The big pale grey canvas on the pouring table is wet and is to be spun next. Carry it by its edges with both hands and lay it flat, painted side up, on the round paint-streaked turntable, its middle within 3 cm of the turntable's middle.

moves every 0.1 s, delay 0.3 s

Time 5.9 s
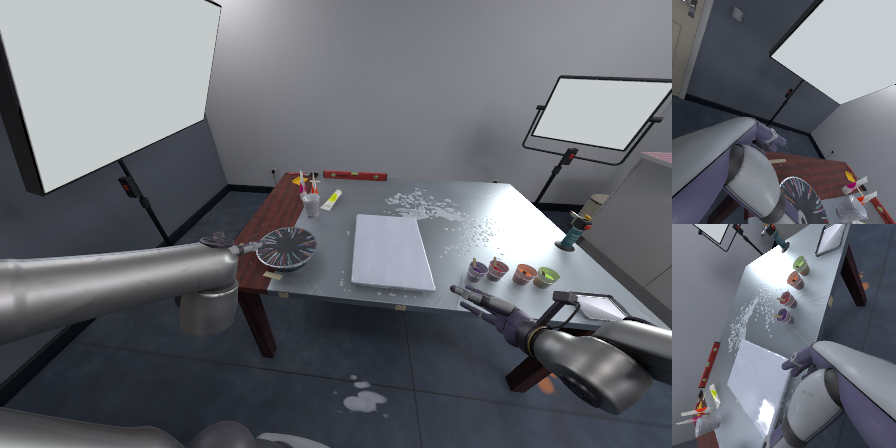C536 R581616338436518575565564540106t516488636i528615637m505616638r482616634 L439595359526536590597485478105t517512636i528385637m505384638r482384634

hold
Lt506497501i500496499m500499500
Lt532477502i502482492m500487498r500495499
Lt558441490i504466479m500471492r498480493
Lt554410467i505461469m500452477r497467483
Lt530419460i503474476m500458473r496466478
Lt502448471r497473477
Lt493476486i501495493m500490489r498484484
Lt493490495m500496495r499492490
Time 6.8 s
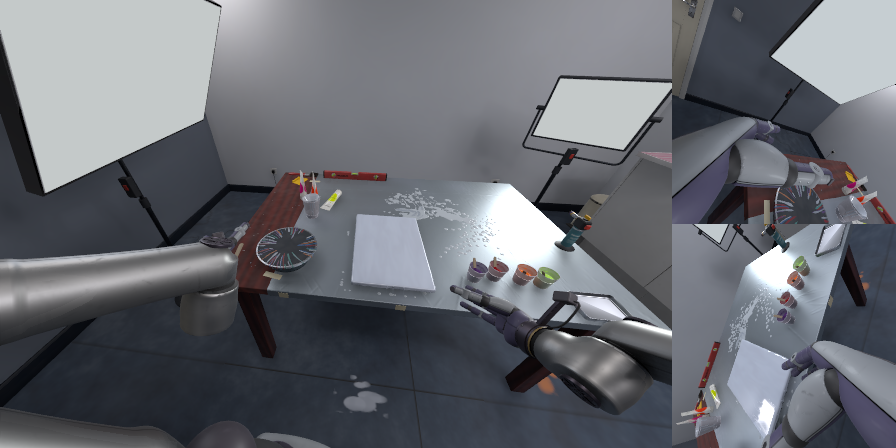C536 R581616338436518575565564540106t516488636i528615637m506616638r482616634 L439595359526537590597485478089t576459627i532353618m506354630r480365627

Lt496495497
Li500499499
Rt506503501i500504498m500501500 Lt499499499
Rt532523502i502517492m500513498r500505499
Rt558559490i504534479m500534490r498519493
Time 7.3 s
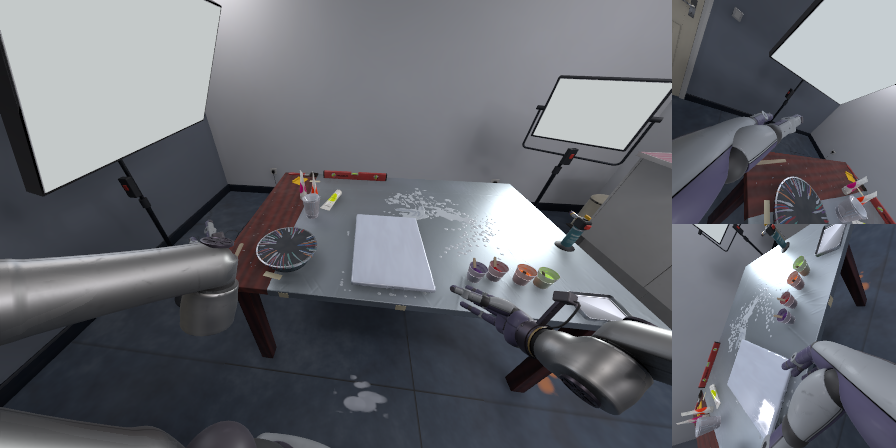C536 R581616338436518575565564540106t516488636i528615637m505616638r482616634 L439595359526536590597485478055t576404596i534339602m506327607r477336602

Rt554590467i504538471m500545479r497531485
Rt530581460i503525478m500539476r496537474
Rt502551471m500523481
Rt493524485i501507491m500511488r498516484
Rt493510495m500506493r499508492
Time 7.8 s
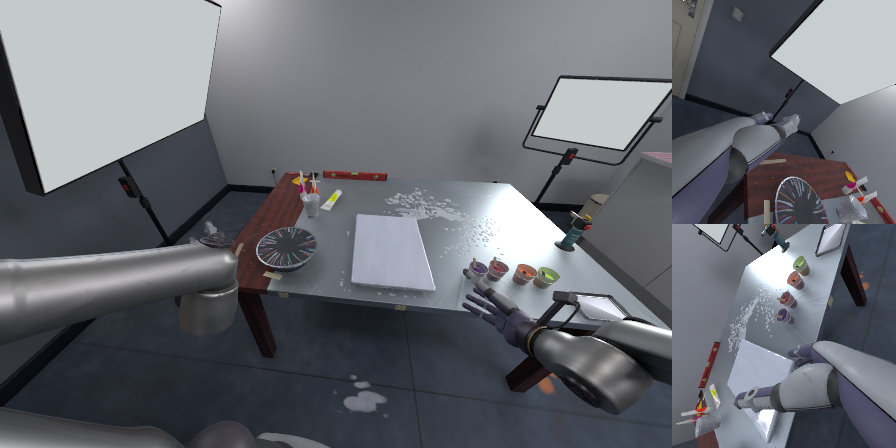C536 R581616338436518575565564540090t575541627i532647619m505648629r481634627 L439595359526537590597485478054t575403595i534338602m506327607r477336602

Rt497505497
Ri500500499m500499502r500499500 Li500501501m500502503r500501501
R502500505i499494507m500492510r501494508 L503498507501501500500i499506507m500508510r501506507
R505500514502499500500i499489513m500488513r501489513 L509495519503503499500i499511513m500514516r501511513
R508500523503499500500i498487514m500489512r501487514 L515493531505505499500i498513514m500514515r501513514
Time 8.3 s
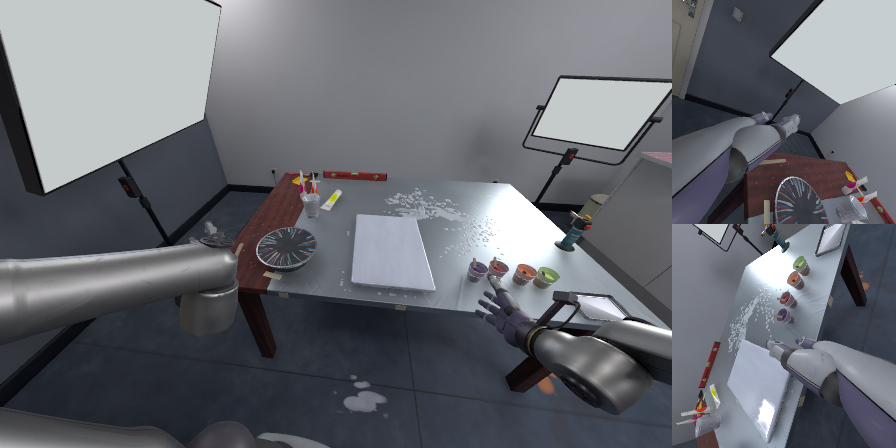C536 R581616338436518575565564540056t576595596i534662602m506673607r477663602 L439595359526537590597485478054t575403595i534338602m505327607r477336602

R511500529503498499500i500497503m500498502r500498502 L520491539506506499500i500501502m500501501r500501501
R511500533504498499500t499501500i500498502m500497503r500499501 L524492543506507498500t499499499i500503502m500503503r500503503
R511500534504498499500t497503499i499493506m500493506r501494505 L527495544506508497500t497498499i499506505m500507506r501507506
R510501534504498499500t496503499i499488510m500488510r501488510 L529498543506508497500t496497499i499512510m500514511r501513511
R510502535504498499500i499489508m500488509r501489508 L531501542505508497500t495496498i499511509m500512508r501511509
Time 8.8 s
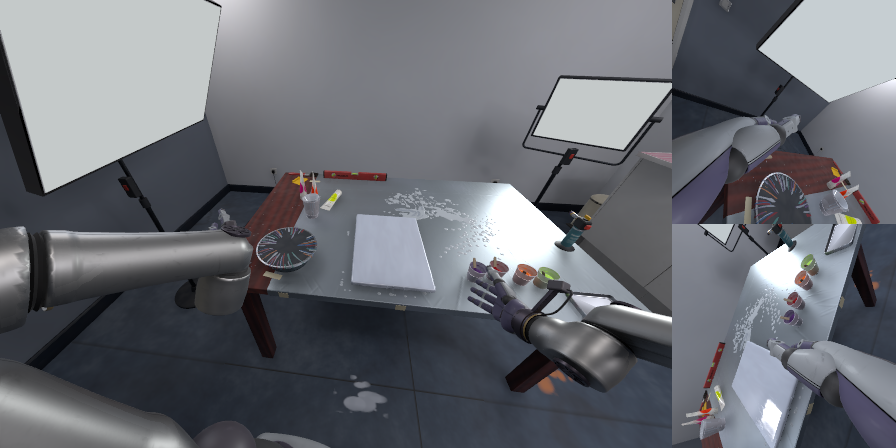C536 R584615347435516574565562544043t576596595i532650615m505661621r479651616 L445592371532530590595486471041t575403595i532350615m506341623r479348615

R509504535504498499500t497502499i499490507m500489507r501490506 L532503541504509497500t503502501i500499499m500497497r500499499
R508505534503498499500t503497501i501505496m500505496r500504497 L533506540504510497500
R508506534503498499500t504497501m500508494r499507495 L535510538503510496500m500493495
R508506535504498499500 L536513536502509496500
R507507534503498499500 L536516534501509496500
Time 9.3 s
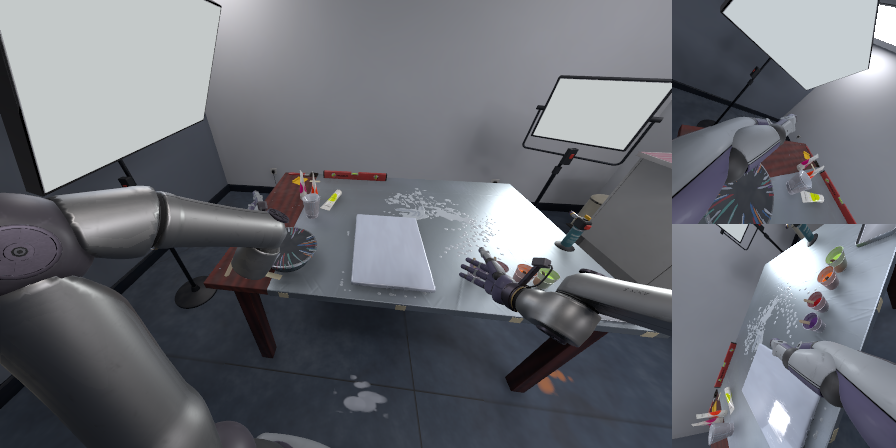C536 R589616366431512572564557552027t572599594i531638624m505648631r480640625 L462591394547520586588484455028t571400594i531360623m506351630r480358624

R505509534503498499500 L536519533501510496500
R504510534503498498500 L537522530500510496500
R504512534503499498500 L537524528499510496500
R503512533503499498500 L537526525499510496500
R502514532502498499500 L536529523498509496500
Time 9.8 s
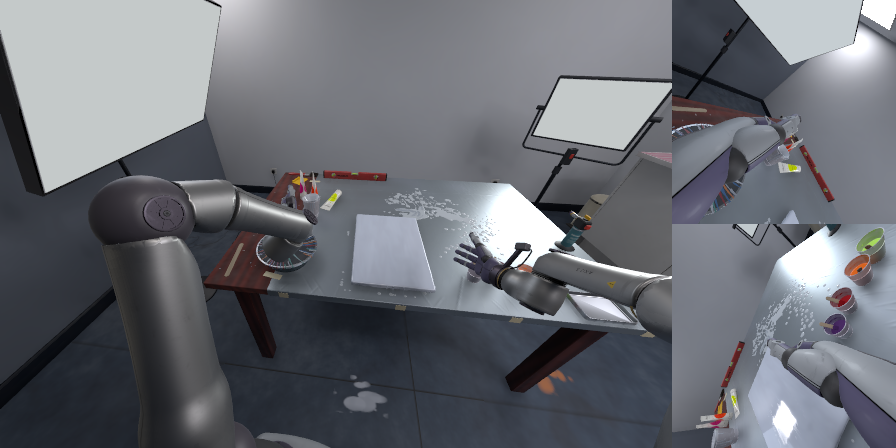C536 R593620384428509568562553558038t576596595i532645619m505656625r479647620 L482599414563514576577480439037t576403595i532354619m506344625r479353619

R501516532502498498500 L537532520497509497500
R500517531502498498500 L536533518497510497500
R499518531502498498500 L535535516496510497500
R498520529502499498500 L534537513495509497500
R497521526502499497500 L534538510496508497500
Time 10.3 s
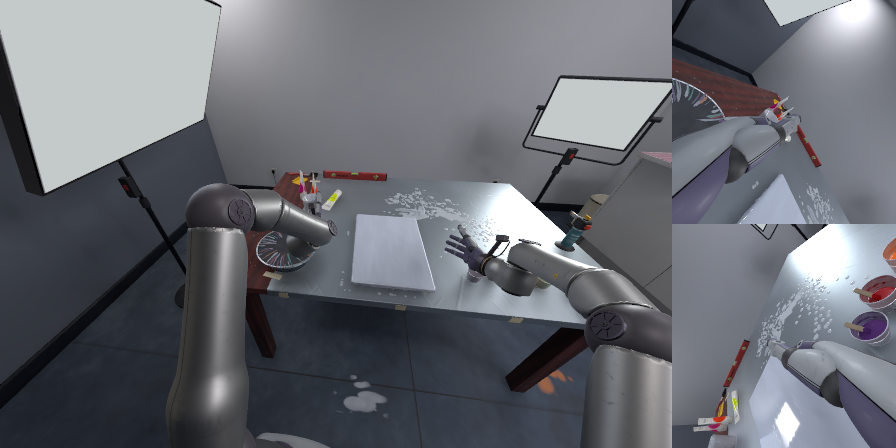C536 R594627402425509565561548563038t576596595i532645619m505656625r479647620 L503614426577511563563473427037t576403595i532354619m506344625r479353619

R496522525501499497500 L533539508495508497500
R496520521501500498500 L529536505495508498500
R496516515501500498500 L523530503496506499500
R498510509 L515520501497504499500
R499504504
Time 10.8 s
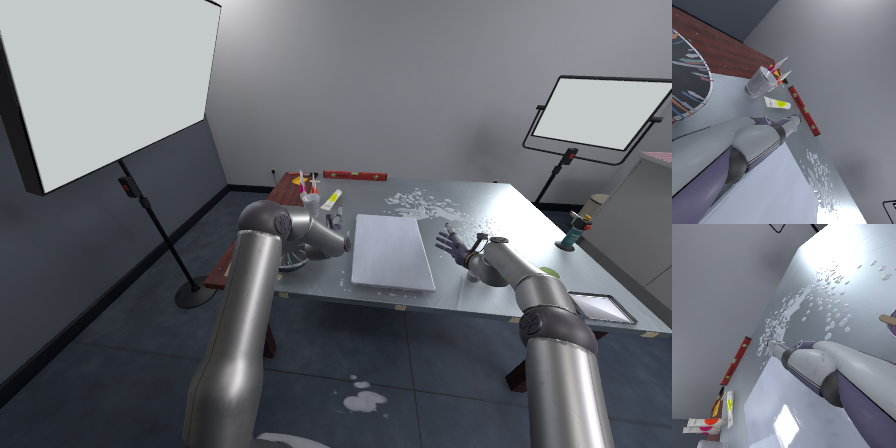C537 R593639417423511563560543567038t576596595i532645619m505656625r479647620 L522634432587511548548463420037t576403595i532354619m505344625r479353619

R500500501 L500501500
L500500500
hold
R498509500500500499500 L502509500500500501500
R496524501500500498500 L505524500500500502500
R495531501500500498500 L506530500501500502500
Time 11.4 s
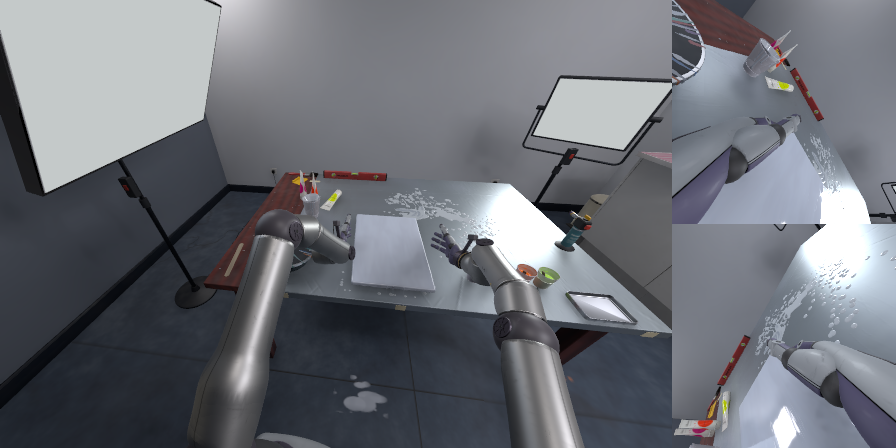C537 R592643422423512563561541568038t576596595i532645619m505656625r479647620 L529643433590512541542459419037t576403595i532354619m506344625r479353619

R495526500500499499500 L504525499501501501500
R497519499500498499500 L502519499500501501500
R497517499 L501514500
R496517499 L502509500
Rr499506495 L501507499
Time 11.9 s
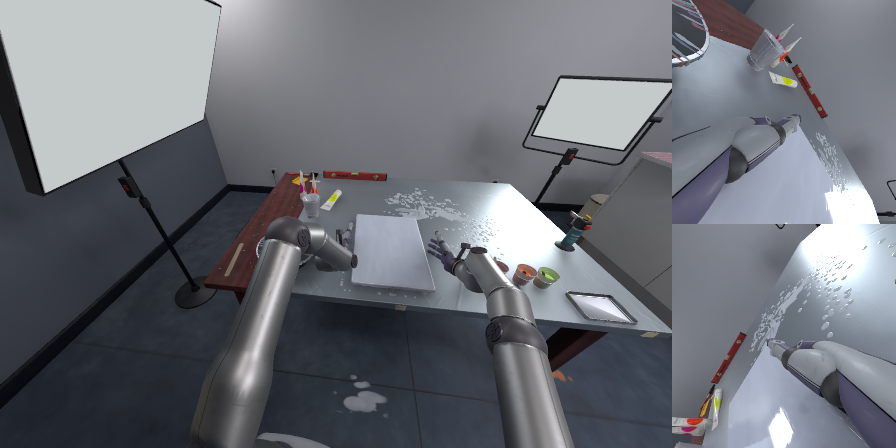C536 R590653422423514562562539568038t575596595i532645619m506656625r479646620 L531654433590513541543461418037t576403595i532354619m506344625r479353619

Rr499508494
Rr499510493
Rr499511492 Lr500497498
R491508497496499505500r499512491 L506504499
R484501498496499504500r499512490 L513500498498501500500
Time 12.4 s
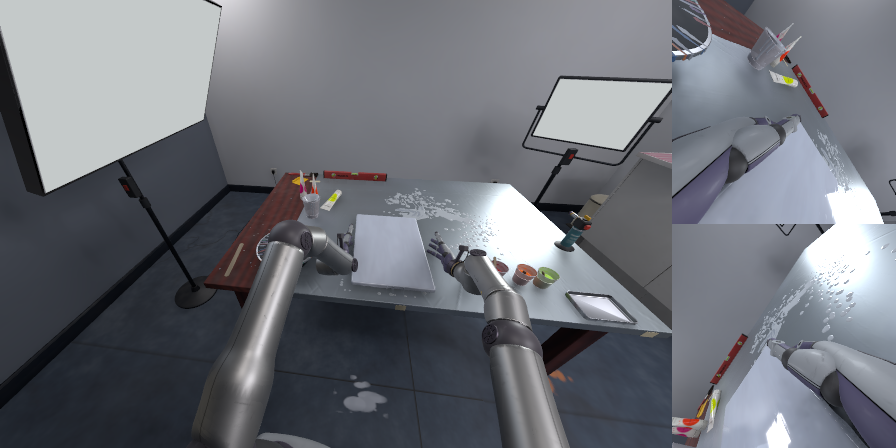C536 R591655423424515563564534569038t575596595i532645619m505656625r480640624 L531657433590514541543463418037t576403595i532354619m506344625r479355621

R480498499r499510490 L517500498r500498498
R481500500 L517500498
R490498500498501513500r500500499 L509496499497498489500
R502492500500504529500m500498502r500498502 L497490502494495473500r500502502
R510489501500507540500m500495504r500496504 L489488505491494462500m500504504r500504504
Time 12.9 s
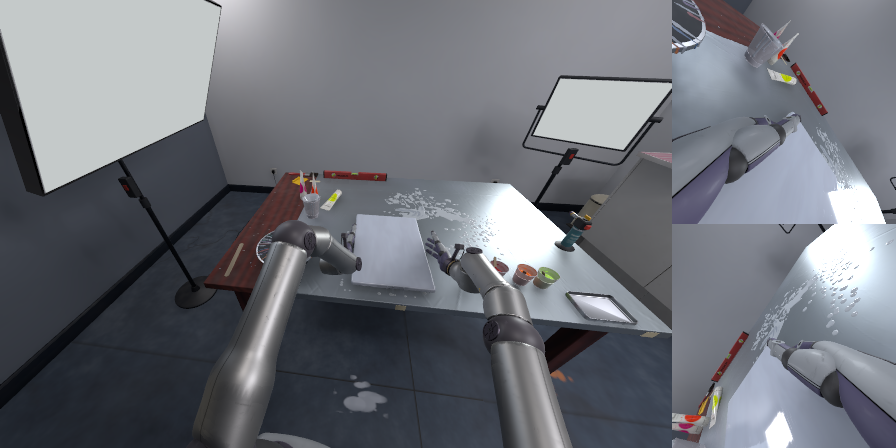C536 R586654423423516562563535569038t575596595i532645619m505656625r479653614 L535656432590516541544463418038t576403595i532354619m505343625r479352619

R513489502499508545500m500494505r501495505 L487488507489492458500m500504503r501506506
R512492503497507545500m500494505r501493507 L487489507487492459500m500503502r501507507
R511494503496506543500r501491508 L488491506486495460500r501509508
R503496502497503534500r501490509 L494494504489498469500m500499500
R496497501499500520500r501489510 L502496501495500483500m500498499
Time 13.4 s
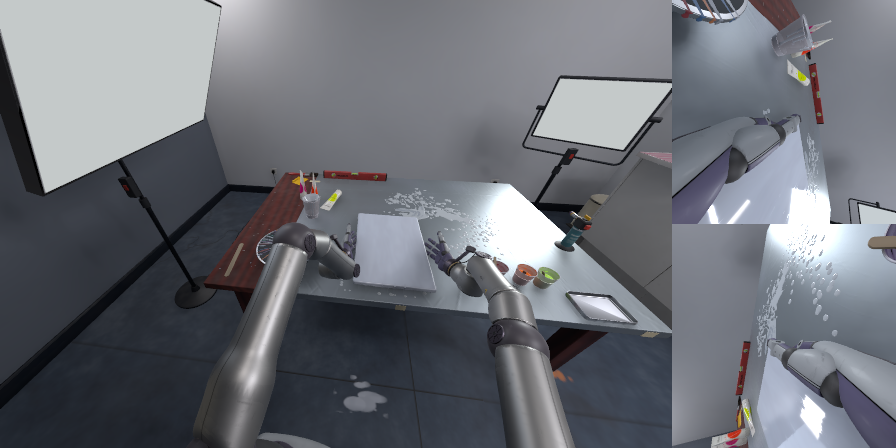C536 R590646425432480571548562563038t575596595i532645619m506657624r478655612 L532649435583479552530438428038t576403595i532354619m505344625r479347615

Rr501491508 L505496500498501492500r501509507
Rm500499501r501492507 Lr501509506
R493498500500497505500 Lm500502501
R498498500 Lr500502501
Rm500501499r500497502 Lr500499499
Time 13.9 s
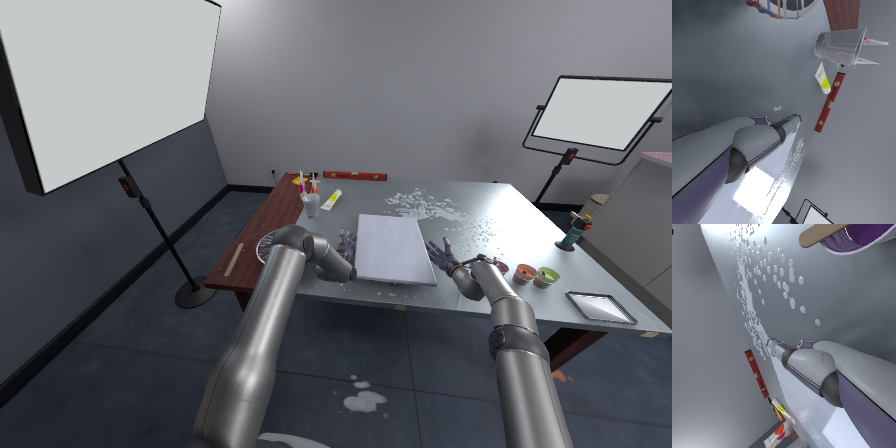C537 R596644426452457577523579558037t576596595i532645619m506654627r479647620 L526647437566457562506421439038t576403595i532354618m505342624r479353620

Rr500498501 Lm500501501r500497498
Rm500502498r500498500 Lr500496497
R498495499501498501500r500500499 L501494500502500499500r500496497
R499488497503498499500 L500488498504501500500r500496497
R500480497504497498500r500501499 L499480498505502501500
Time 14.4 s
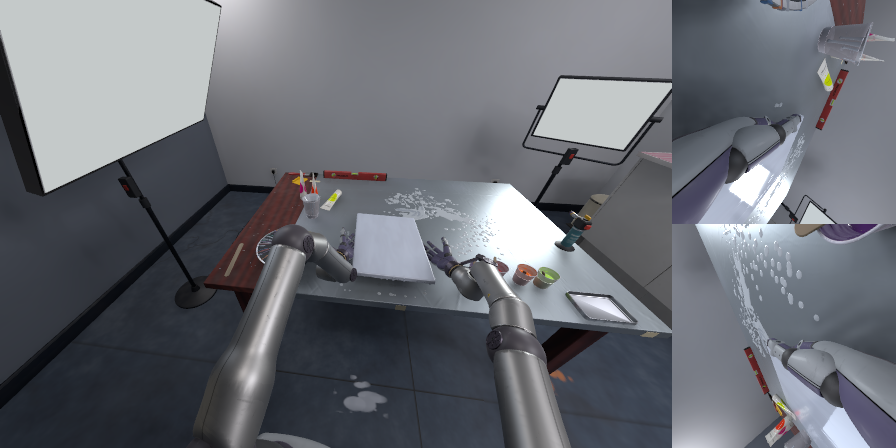C537 R595644426452456576519579558037t576596595i532645619m506655626r480643623 L527646437566456561503420440038t576403595i532354619m506344625r480359624

R501475497503497498500m500496503 L498475498505502502500r500498498
R500472498503498498500m500495504r500502499 L498472498504501502500
R500469499503499498500m500495504r500502499 L500470498503501501500m500502502
R499471499r500502499 L501470499
R499473499m500495504 L501473500r500500501
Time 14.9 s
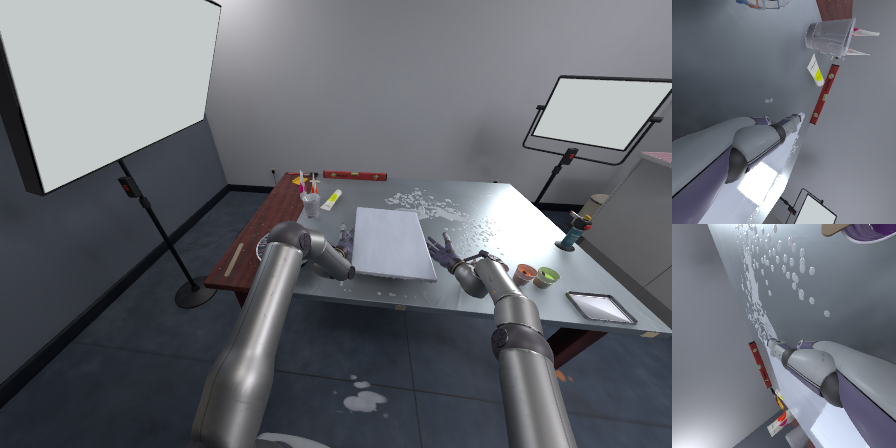C537 R595637425448454572519576562039t575596595i532645619m506658623r480644621 L527639436568454557503424435038t576403595i532354619m506343625r479353620

R499481500500499500500 L500482500m500503502
Rm500495505 L500492500
hold
hold
R499498500 L500499500
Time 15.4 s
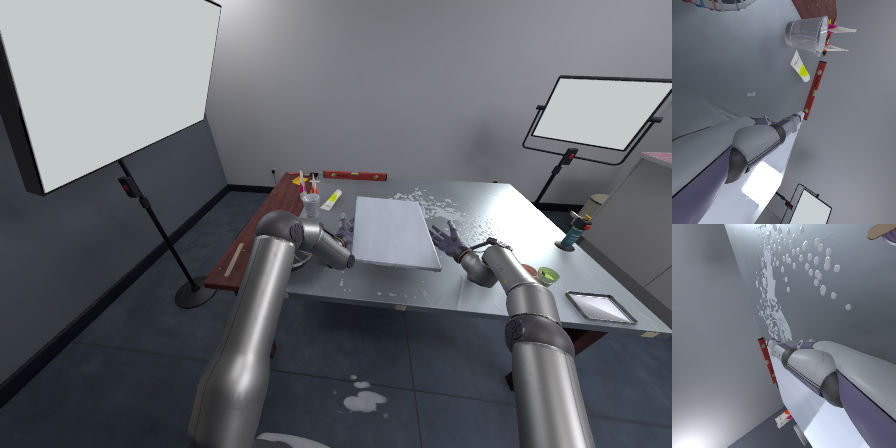C536 R595623424447454571520574564038t576596595i532645619m506656625r479647619 L527625436569454555503426433038t576403595i532354618m506344625r479353620

R496493500501499501500m500495503r500499501 L497493499
R492486499 L493485498501500499500
R487478499501498501500m500496502 L487478497
R482472499502497501500 L481474496502500499500
R475476499502497501500 L474476494502499499500i500501501
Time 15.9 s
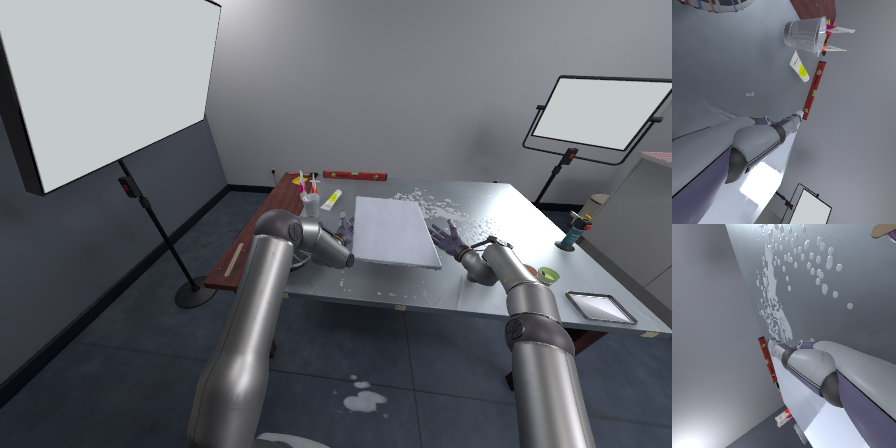C537 R594621424446454571520574564038t576596595i532645619m506655626r479648619 L526624435569454555503426433038t576403595i532354618m505344625r479353620

R469483499501497500500 L469482493501498499500
R463490499501497500500m500498502r500499501 L463490492501498499500
R458496499500496501500 L458497492501498499500
R454499499500496501500m500498501r500498501 L455499491500497500500i500501501
R453499499501496500500m500498501 L454499491500497500500
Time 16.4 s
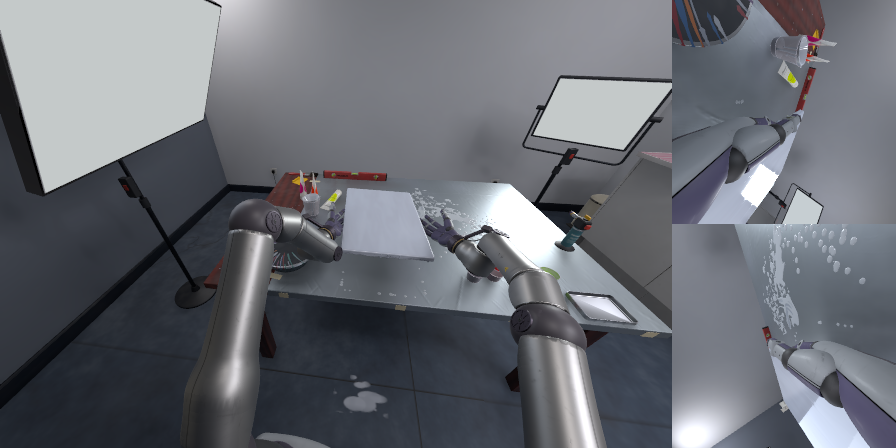C536 R583610423444452567517573566037t576596595i532645619m505654626r479647619 L514612433568452555504427432038t576403595i532354618m505344625r479353620

R453499499500496500500 L453500491501497499500
R452500499500496501500 L452501490501497499500
R452499499501496501500m500498502 L452499490501497500500
R452500499500496500500 L453499491500497500500m500503502
R452499499500496500500m500498502 L453500491500497499500
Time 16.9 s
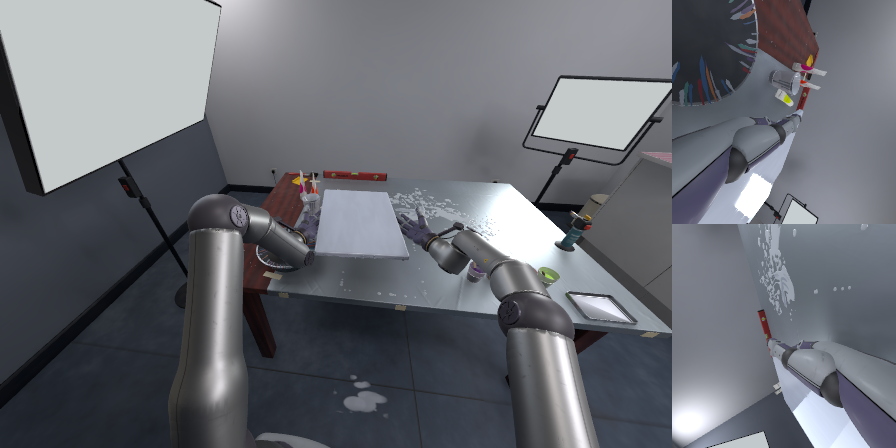C537 R558609423440452564513573567037t575596595i532645619m505655625r479647620 L489611428564452559508427432038t576403595i532354618m505344625r479353620

R453500499500496501500 L454500491501497499500
R452500499500496501500m500498502 L453500491501497500500
R453499499501496500500r500499502 L454499490500497500500i500502502
R453499499501496500500 L454499490500497500500
R453500499500496501500 L454499491501497500500
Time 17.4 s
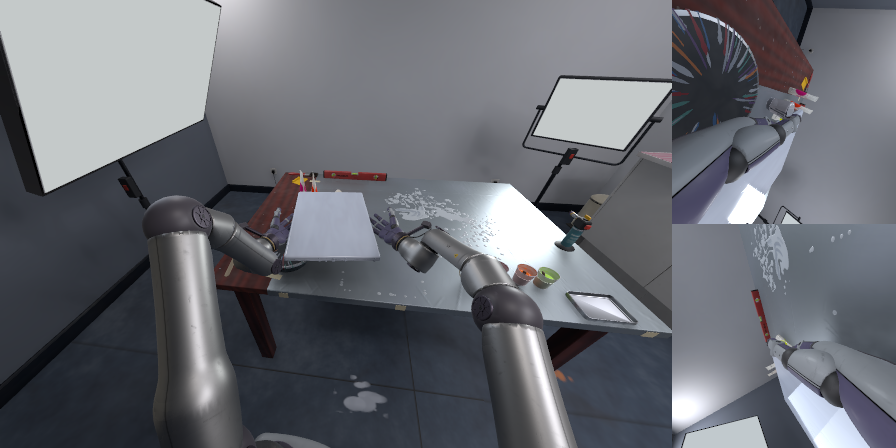C537 R532609422436452560509573568038t575596595i532645619m506656625r479647619 L463611423560452563512427433038t576403595i532354618m505345625r479353620

R454499499500496501500m500499501r500499501 L456500492501497499500m500502502
R457500499500497500500r500500499 L460500492501498500500i500502501
R461503499500497498500 L466503494500498502500
R464508499500497495500r500499500 L472507495499498505500i500502501
R471514499501499491500r500497502 L483514497499498509500
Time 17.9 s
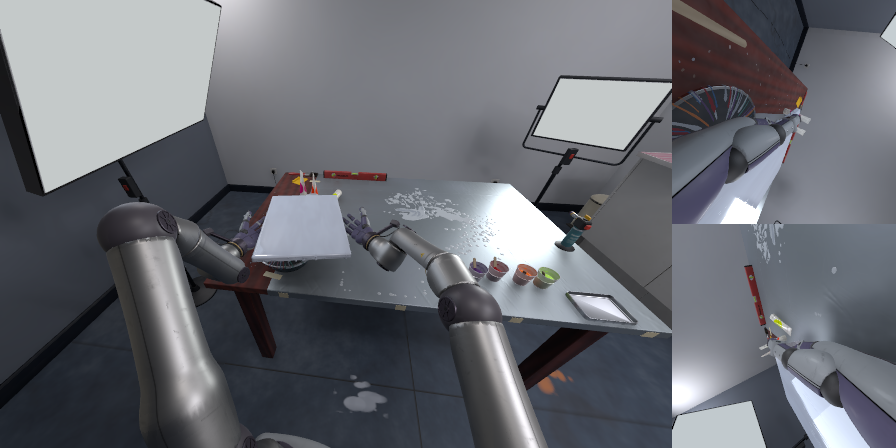C537 R507609421432452555504573568038t576596595i532645619m505656626r479648620 L437611418556452567517427434038t576403595i532354619m506344625r479353620

R473519499501499487500 L490519499498498513500
R478524499501499484500m500498501r500496503 L497525500497498516500
R482526499502500483500 L502526501497499517500m500501501
R488526500502501483500 L508526502497499517500
R490524499501501485500r500499501 L508524502498499515500
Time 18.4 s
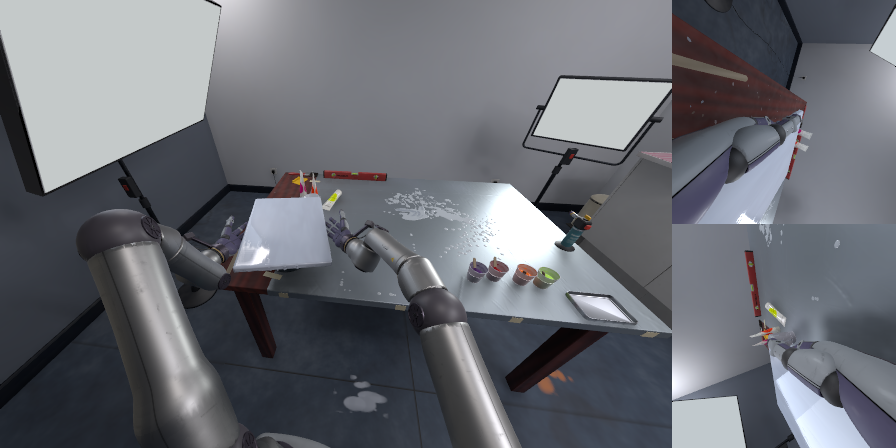C537 R488615421424462553512571569038t575596595i532645619m505656625r479647619 L424618415560462570529429436037t576403595i532354618m505345626r479353620

R493518499501500489500 L507519501498500511500m500499500
R495513499501500493500m500497502r500499501 L505513502499500508500
R497505499500500496500 L504506501
R498502499 L502502501500499501500i500501501m500499499
Rm500496503 Li500502502m500498498
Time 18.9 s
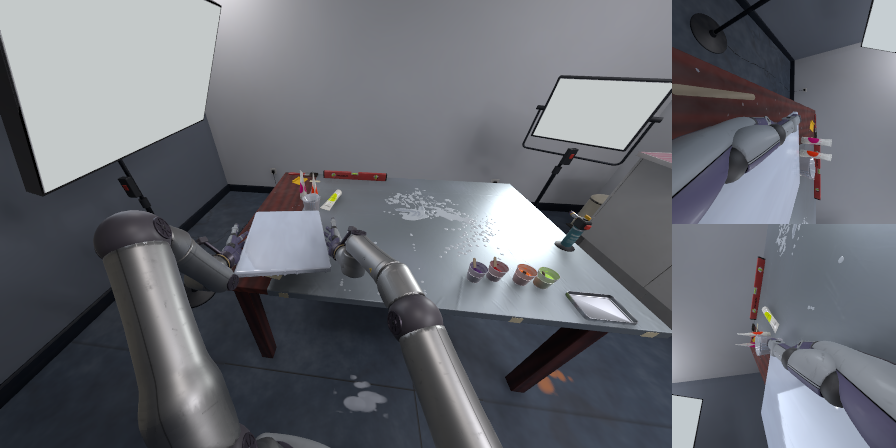C537 R481630421417483553532563571038t575596595i532645619m505657625r479647620 L426632416567483573549437440037t576403595i532355619m506345626r479353620

R499500499500500501500 Lt498499499m500500499r500501501
R499499499 Lt497498499i500503502m500503501r500503502
Rm500496504 Lt496497499i500504503m500505504r500504503
R499500499 Lt494496498i500503502m500503502r500502501
R497503498 L498502498m500504503r500502502
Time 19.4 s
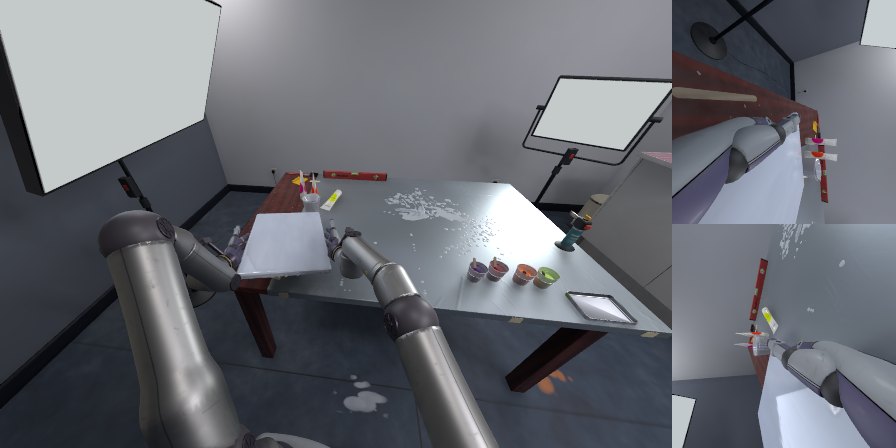C537 R480631420416486553535561571038t576596595i532645619m506656624r479647620 L427634416567487573552438441038t575403595i532355620m506341623r479353620

R495506496m500496503 L496505496i500501501m500503502r500502501
R496511497 L497511498m500502502
R498515499 L500515500t501500500m500501501
R500517500r500499501 L500517500t502501501m500501501r500499499
R501517499500498501500r500501500 L499516499501501500500t503502501i500501500
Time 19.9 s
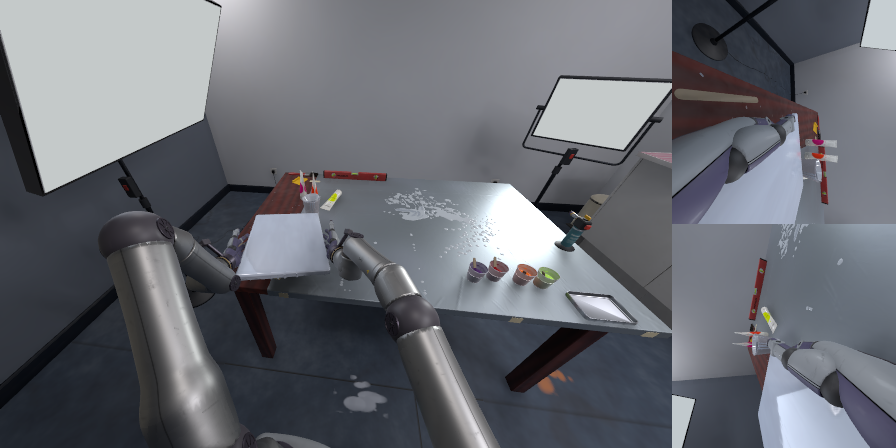C537 R479633420416486553535562571038t576596595i532645619m506655626r479647620 L426635415566486573552438441031t568398593i532357621m506345625r480357623

R503515498501498500500m500498501 L498514499501502501500t507505502i500497498m500501501r499495496
R505512499502498499500m500501499r500501499 L496512499501503502500i500496497
R505508500501498499500m500503498 L497508499i500497498r500497498
Rm500503498 Li500500499
Li500501500
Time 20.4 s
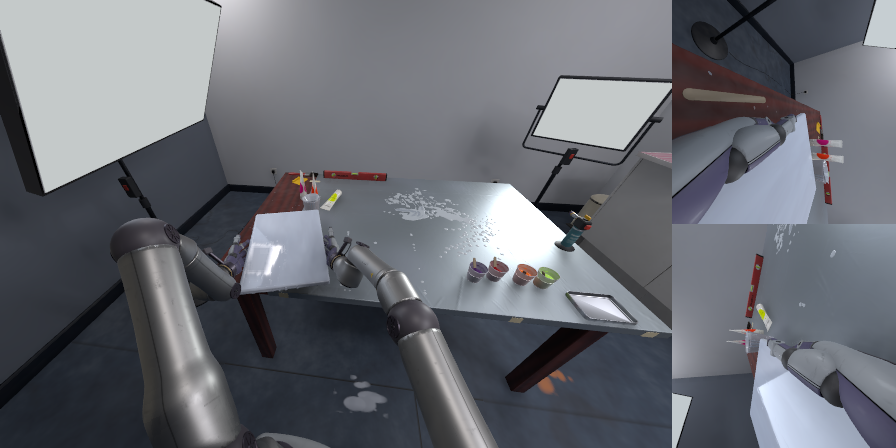C536 R479641419416486552534561572036t576596595i532645619m506652628r479647621 L425643415568486572552439440033t571400594i532356621m506345626r480356622

hold
hold
hold
hold
hold
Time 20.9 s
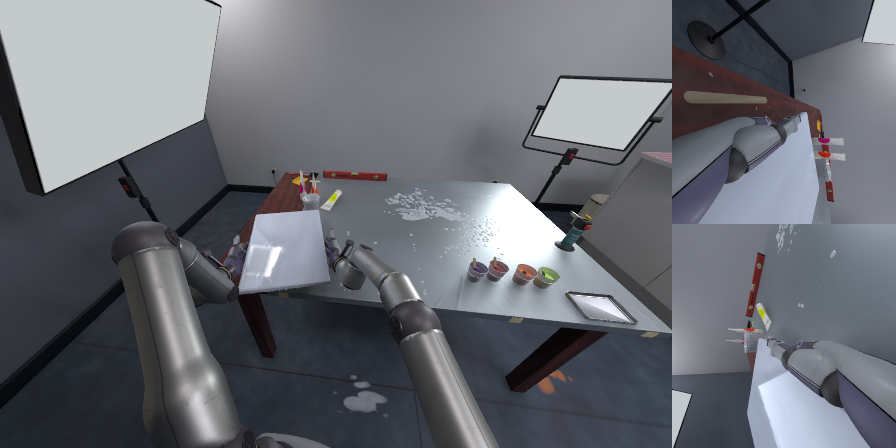C536 R480643419415486550533560573038t576596595i532645619m506656626r479647620 L424645414569487571552440439037t576403595i532354619m506345626r479353620

hold
hold
hold
R511500500502498495500i501505496m500505496r499505496 L490500497501502505500i501495496m500495496r499495496
R521499499504495491500i501510490m500511489r499511490 L480498494501505510500i501490491m500489489r499489490
R525489497504494490500i502514485m500515483r498515484 L477489491501506511500i502486485m500484483r498485484
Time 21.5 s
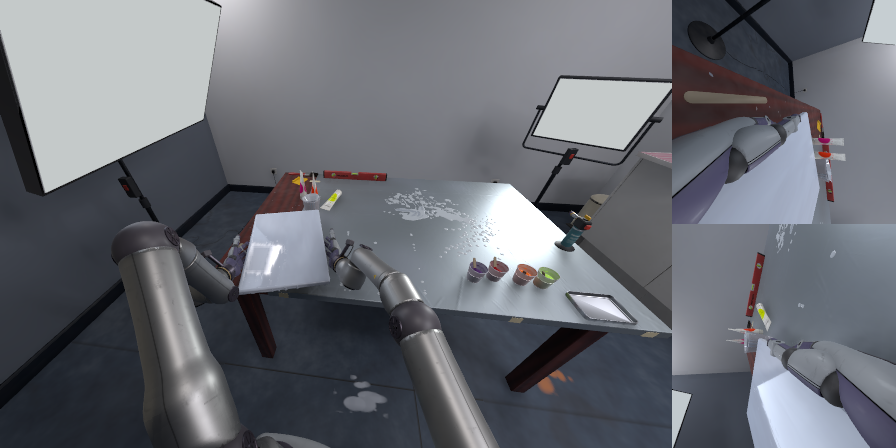C536 R480643419415486550533560573038t576596595i532645619m506656626r479647620 L424645414569487571552440439037t576403595i532355619m505345626r479353620

R524478495503494490500i501512487m500513485r499512486 L478478489501506511500i501489487m500487485r499488486
R519466490503494490500 L484467485501506510500
R515460484503494491500 L490460480501506509500
R512458479503494493500 L494458476501506507500i500499499
R511459477502494495500 L495460475500506505500
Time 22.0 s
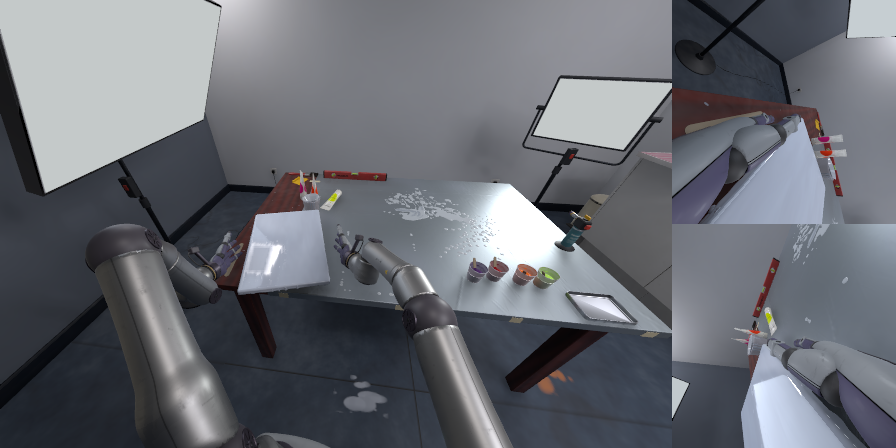C536 R490638418410496543535551579052t575596595i534659605m506671610r478661605 L416641411576496565555450433052t576403595i534341605m506329610r478339605

R509467480501494498500 L496467479501505502500
R508476485501495501500 L496476483501505499500
R505488492 L497487491
L499495497
hold
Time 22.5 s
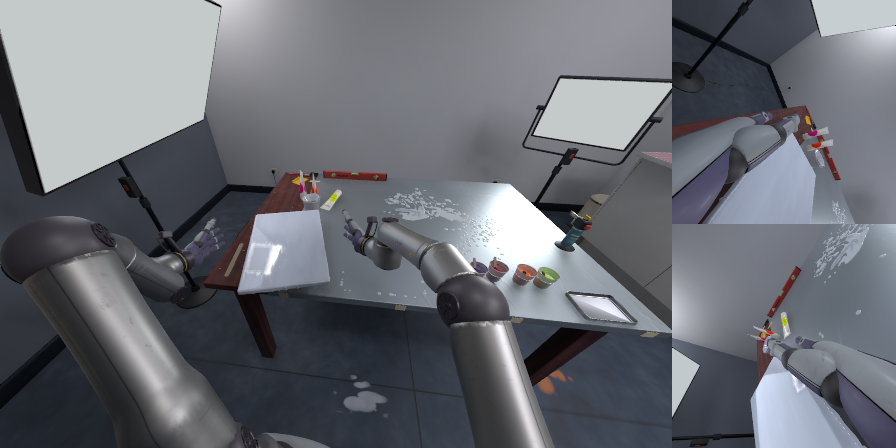C536 R496618407406505533532543584055t575596595i534662601m506674606r477664602 L412620398582505557553457427054t576404595i534338601m505327607r477336602

hold
hold
hold
hold
hold
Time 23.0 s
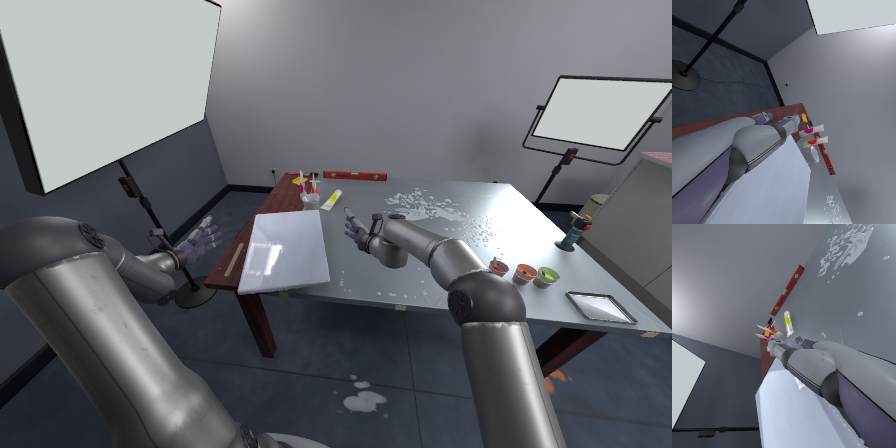C536 R498615405405503531529543585055t575596595i534662601m506674606r477664602 L411617396584503555551456426054t576404595i534338601m505327607r477336602

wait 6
R500499500
hold
hold
hold
hold
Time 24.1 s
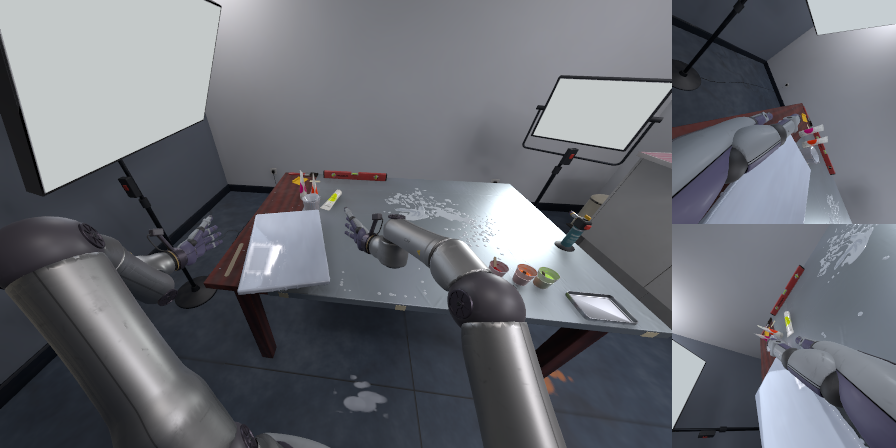C536 R498614405405503531529543585055t575596595i534662601m506674606r477664602 L411617396584503555551456426054t576404595i534338601m505327607r477336602

done
